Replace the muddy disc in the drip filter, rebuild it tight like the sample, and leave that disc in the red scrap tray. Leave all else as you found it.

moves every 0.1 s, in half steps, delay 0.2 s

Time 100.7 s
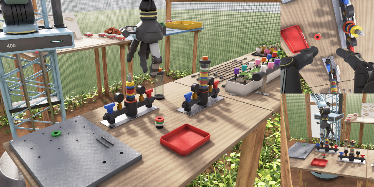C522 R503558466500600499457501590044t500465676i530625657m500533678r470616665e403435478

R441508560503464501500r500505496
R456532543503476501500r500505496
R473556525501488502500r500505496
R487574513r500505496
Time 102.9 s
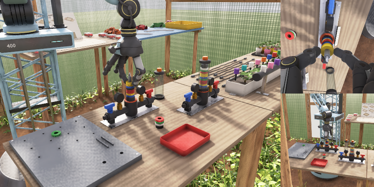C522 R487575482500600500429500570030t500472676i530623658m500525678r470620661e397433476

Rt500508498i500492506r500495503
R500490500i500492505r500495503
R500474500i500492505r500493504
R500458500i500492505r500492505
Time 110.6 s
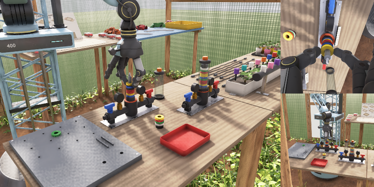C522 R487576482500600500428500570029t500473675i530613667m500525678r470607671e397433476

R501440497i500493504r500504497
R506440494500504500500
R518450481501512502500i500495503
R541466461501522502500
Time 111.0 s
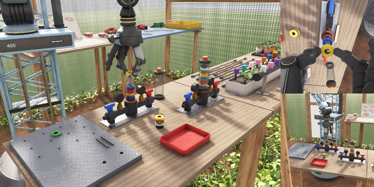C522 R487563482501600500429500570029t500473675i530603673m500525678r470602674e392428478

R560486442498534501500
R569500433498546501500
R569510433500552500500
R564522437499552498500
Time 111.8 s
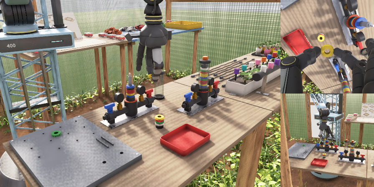C522 R510564459499600501482499598029t500473675i530599675m500525678r470602674e408439477

R515598486499544498500
R511592491498534497500e531550492
R504580492496522498500e523544492
R501568497499510498500e520536494
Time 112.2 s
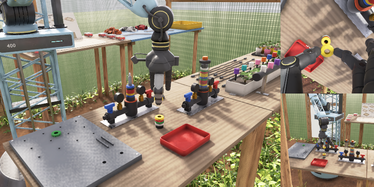C522 R514585455499600501517499598029t500473675i530599675m500525678r470602674e419452476

R498552501500504500500e514528496
R500534500
R500516500
R500504500
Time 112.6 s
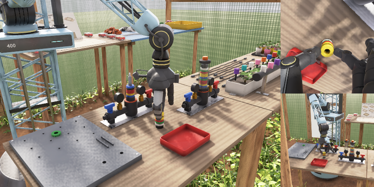C522 R515599455499600501525500597029t500473675i530599675m500525678r470602674e423461474

hold
hold
Rt500505499m500492498r500505497
Rt500502499m500497499r500502499
Rt500499500m500501500r500501500
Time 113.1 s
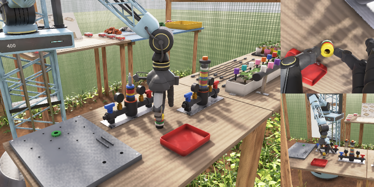C522 R515600454500600500525500597029t500473675i530599675m500525678r470602674e424462474

Rr500499500
Rt500499500m500501500
Rt500499500r500497502
Rt500496500i500505497m500503500r500501500
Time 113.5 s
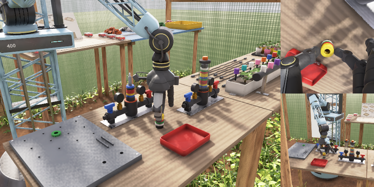C522 R515600454500600500525500597032t500471675i530599675m500526678r470601674e424462474

Rt500496500m500504500r500502499
Ri500509495r500509494
Ri500514491r500513491
R500496500t500498500i500514490m500502500r500518487
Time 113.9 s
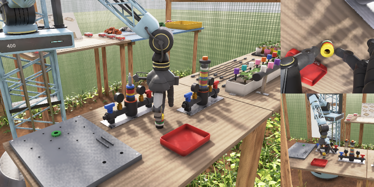C522 R515600454500600500525500597038t500468676i530603673m500530678r470602674e424462474

R500482500t500498500i500511492m500502500
R498462501t500498500i500510492m500502500r500508494
R495434503500494500500r500505496
R493414507500484500500i500504496r500505496
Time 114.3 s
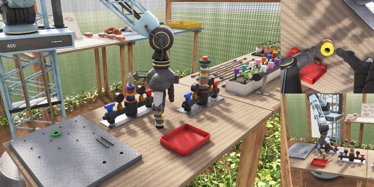C522 R515597454500600500525500597043t500466676i530619662m500532678r470618663e424461474

R489400509500470500500r500505495
R484396513500458500500i500502498r500504496
R482398519501450502500i500505496r500504496
R476406525501444502500
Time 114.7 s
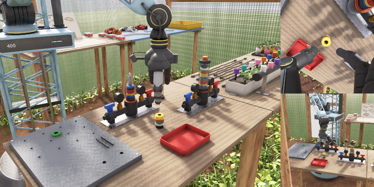C522 R513578456500600499508501600044t500465676i530621660m500533678r470621660e417450476

R459426539503442501500i500502498
R441446556503442501500e435448499
R430466568501442502500e435450502
R426484573501444502500
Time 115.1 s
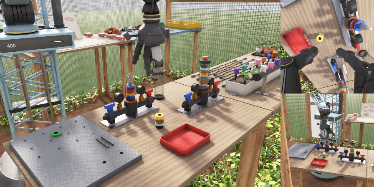C522 R506560463500600500467501594044t500465676i530625657m500533678r470621661e406437478

R432498568501454502500
R445510555503464501500
R463538539503478501500
R477566520501492502500
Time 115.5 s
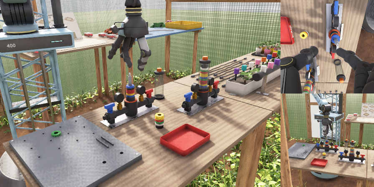C522 R491557478500600499434501575044t500465676i530625657m500533678r470621660e393427480

R489580509501498502500
R498578504
R500564500
R500544500
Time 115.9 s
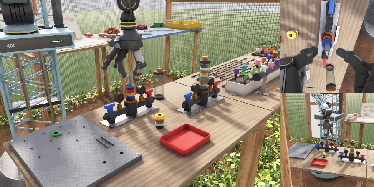C522 R487569482500600499428500570044t500465676i530625657m500533678r470621660e394429478

R500520500
hold
hold
Rt500501500m500498500r500504496
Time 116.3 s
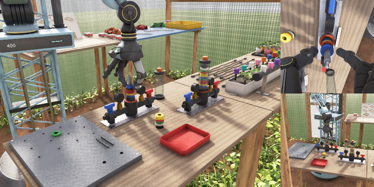C522 R487579482500600500428500570044t500465676i530625657m500533678r470621660e399435475

Rt500505500m500495500
Rt500508500m500492500
Rt500504500m500495500
Rt500504500m500495500
Rt500504500m500496500
Rt500502500i500499501m500496499r500504496
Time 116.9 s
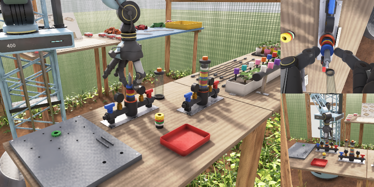C522 R487579482500600500428500570033t500471676i530625657m500527678r470620661e399434475

Rt500504498i500495505m500492497r500501499
Rt500507498i500493506m500488496r500497503
Ri500493506r500494505
R500496500t500508498i500492506r500493505
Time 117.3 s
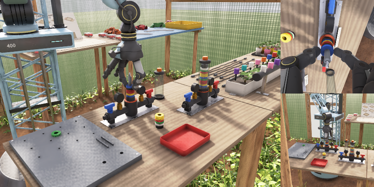C522 R487579482500600500428500570030t500472676i530624658m500525678r470619662e398434475

R500482500i500492506m500489497r500493505
R499466498t500507498i500492506
R499450498i500492505r500495503
R500440500i500493504r500495503
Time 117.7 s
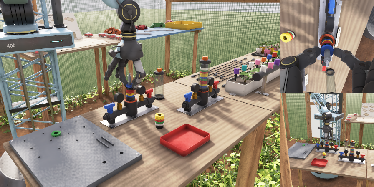C522 R487577482500600500428500570029t500473675i530614666m500524678r470611668e398434476

R500438500i500495503r500495503
R507438496500504500500i500494503r500495503
R522450479500514500500
R540466459500524500500
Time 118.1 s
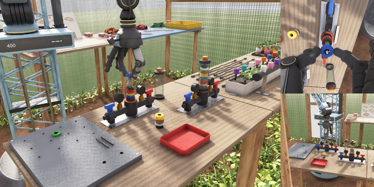C522 R487565482500600499428501570029t500473675i530605672m500524678r470606671e393427479

R558486443501536502500i500495502r500498501
R570500432500546500500
R570512432500552500500i500495502r500498501e553548487
R564522437499554498500e554550488
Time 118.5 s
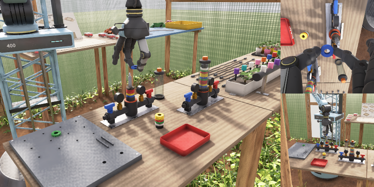C522 R495557474500600500442500581029t500473675i530599674m500524678r470602673e396428479

R553548446497556499500
R543574460497556499500
R532594472497554499500
R520600480498552497500
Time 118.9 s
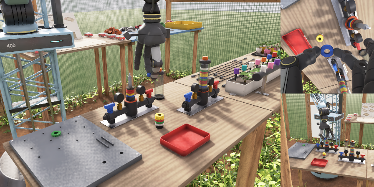C522 R509562460499600501479499598029t500473675i530595676m500524678r470601674e408440477

R513596487498542497500
R508586490497530499500
R503574493497516499500
R502562499499506498500
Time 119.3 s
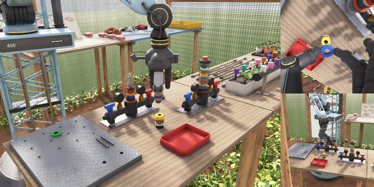C522 R514583455500600501517499599029t500473675i530595676m500524678r470601674e419452476

R498542501
R500524500
R498510501
R498504501
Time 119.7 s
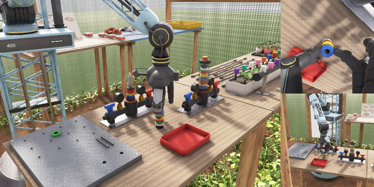C522 R515597454500600500525500597029t500473675i530595676m500524678r470601674e423460475

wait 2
Rt500503499m500494498r500499500
Rt500500501m500499500r500499500
Rt500499500m500501500r500501500
hold
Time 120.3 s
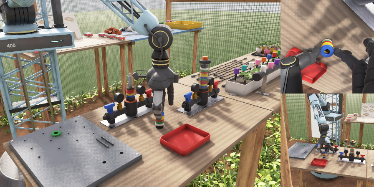C522 R515598455500600500525500597029t500472675i530595676m500525678r470600674e424460475

Rt500499499m500501500
Rm500501500r500499500
Rt500496500m500504500
Ri500502499m500504500r500501499
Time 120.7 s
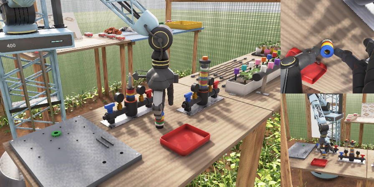C522 R515598455500600500524500597032t500471675i530595676m500526678r470601674e424460475

Ri500515492m500504500r500513492
Ri500517491r500516490
R500490500t500497500i500516490m500503500r500515490
R500472500i500515489r500512491
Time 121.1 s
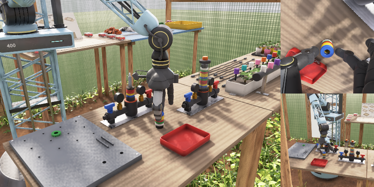C522 R515598455500600500524500597039t500468675i530603672m500530678r470607670e424460475

R498448501500498500500i500513490r500509493
R495424503500492500500r500506495
R491406508500478500500i500505496r500503497
R486396512501464502500e453446502
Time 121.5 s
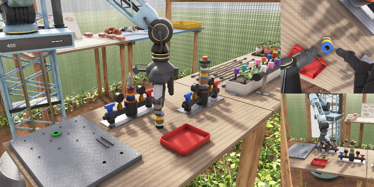C522 R515590455500600500523500597044t500465675i530621660m500533678r470622660e422456476

R480398518501452502500
R477404523501444502500r500501499
R464420536501440502500
R446442552503440501500
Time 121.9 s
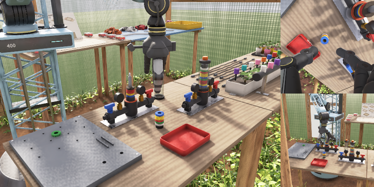C522 R511568458500600500493500600044t500465675i530624657m500533678r470624657e413444477

R431464567503440501500
R424478574501440502500
R431494569501448502500
R441508556501462502500
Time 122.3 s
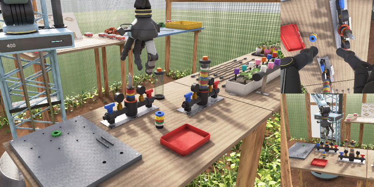C522 R499557470500600499449501586044t500465675i530624657m500533678r470624657e400432478

R459532539503476501500
R476558525503488501500
R488578510
R496584505e528542474
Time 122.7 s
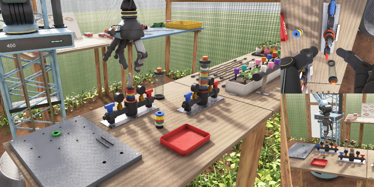C522 R488561481501600500429501570044t500465675i530624657m500533678r470624657e392425480

R498572501
R499554498
R500530500
R498512501
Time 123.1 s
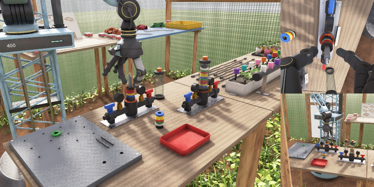C522 R487577482500600500428500570044t500465675i530624657m500533678r470624657e397433475

hold
hold
hold
R503498501
Rt500501500m500498500
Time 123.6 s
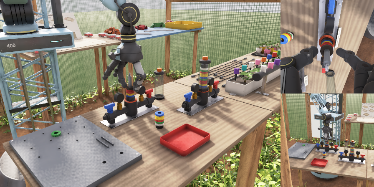C522 R486580482500600500428500570044t500465675i530624657m500533678r470624657e399435474

Rt500504500m500495500
R500500500t500508500m500495500
Rt500509500m500495500
Rt500504500m500495500
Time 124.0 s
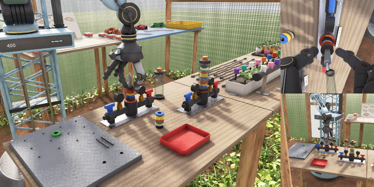C522 R487580482500600500428500570040t500467675i530624657m500530678r470624657e399435475

Rt500504500m500495500
Rt500501500i500499501m500497499
Rt500504499i500495504m500493498r500495504
Rt500506498i500493506m500490496r500493506
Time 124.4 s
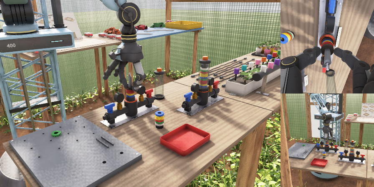C522 R487580482500600500428500570031t500472676i530624657m500526679r470624657e399435475

Ri500492506m500491497r500492506
R500496500t500507498i500492506m500490497r500492506
R500482500i500492506r500492506
R500466500i500492505r500492505
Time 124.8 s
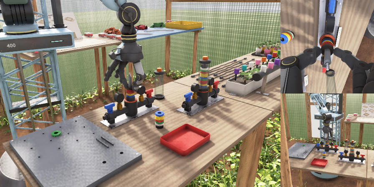C522 R487580482500600500428500570029t500473675i530617663m500525678r470617663e399435475

R500454500i500492505r500492505
R500448500i500492505r500492505
R500444500i500492505r500492505
R500444500i500492504r500492505
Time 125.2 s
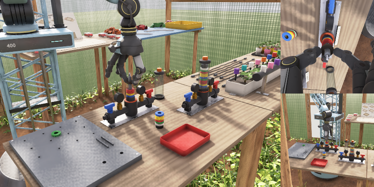C522 R487572482500600500428500570028t500473675i530607670m500525678r470607670e396432476

R506444494500504500500i500493503r500493504
R513450484500510500500i500494503
R534464464500524500500
R553482442501540502500
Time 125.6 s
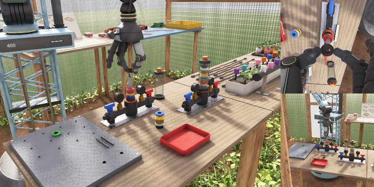C522 R488560481501600500430501571028t500473675i530597675m500525678r470598675e392426479

R565498428501552502500
R569506423500558500500
R572508424497562499500
R571514422497564499500
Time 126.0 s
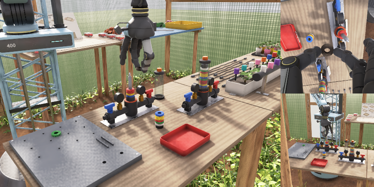C522 R500557468500600501456499590028t500473675i530595676m500525678r470597676e397430479

R569530426497562499500
R562548431497562499500e563572490
R558562438497564499500
R553572442496564498500
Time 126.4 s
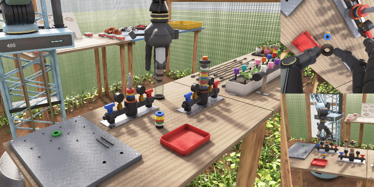C522 R515561452499600501503499600028t500473675i530595676m500525678r470597676e411442478

R550578445496562498500
R549580447497560499500
R549578447497556499500
R545570452496550498500
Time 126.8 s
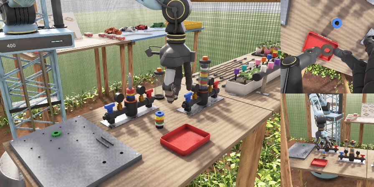C522 R526577439499600501549499587028t500473675i530595676m500525678r470597676e425460476

R534554464496534498500
R522536476499520498500
R510518489
R501506494497502499500
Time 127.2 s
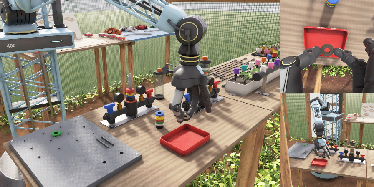C522 R535590430500600501574500567028t500473675i530595676m500525678r470597676e437481478

hold
hold
hold
hold
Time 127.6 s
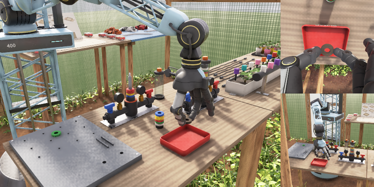C522 R536591429500600500575500566028t500473675i530595676m500525678r470597676e438484478

R499516498
R498534497
R499550498
R500554500
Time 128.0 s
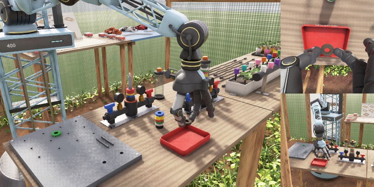C522 R536594429500600500575500566028t500473675i530595676m500525678r470597676e438485478

R500550500
R500540500
R500528500
R500518500
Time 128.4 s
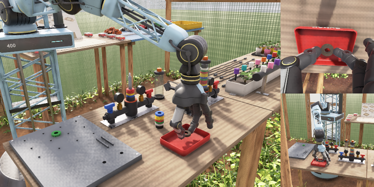C522 R536605429500600500575500566028t500473675i530595676m500525678r470597676e440492478

hold
hold
hold
hold
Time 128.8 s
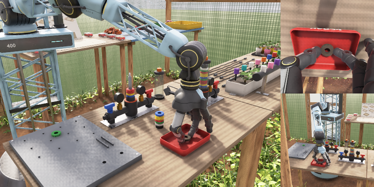C522 R536608429500600500575500566028t500473675i530595676m500525678r470597676e440495478

Rt500504499m500496499
Rt500501500m500499500
Rt500499500m500501500
Rt500499500
Rt500499500m500501500
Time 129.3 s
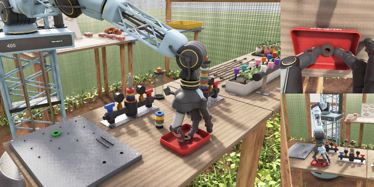C522 R536608429500600500575500566031t500473676i530595676m500526678r470597676e440495478

Rt500498500
Rt500495500m500504500
Ri500504498m500503500r500504498
Ri500513493r500513493
Ri500513493m500501500r500512493
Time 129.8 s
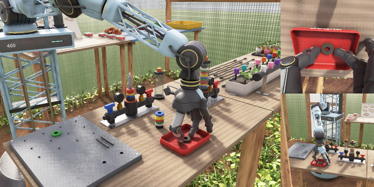C522 R536608429500600500575500566035t500470676i530595676m500528678r470597676e440495478

R498490501t500498500i500513492m500502500r500512492
R498474501i500514491r500512491
R499460498i500513490m500502500r500512491
R500458500i500510492r500510492
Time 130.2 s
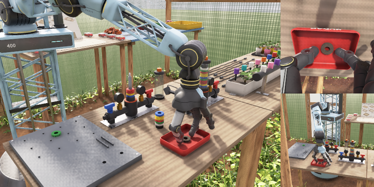C522 R536607429500600500575500566041t500466676i530610668m500531678r470611668e440495478

R500466500i500505496r500507495
Ri500508493
Ri500505496r500502498
R500500500i500502498r500501499
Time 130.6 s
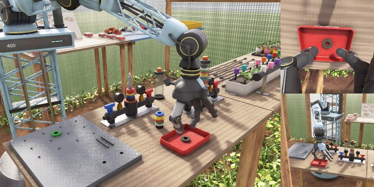C522 R536599429500600500575500566043t500466676i530621661m500532678r470623658e439489478

hold
Rt500497501m500503501
Rt500483505m500517504
Rt500462505m500537504
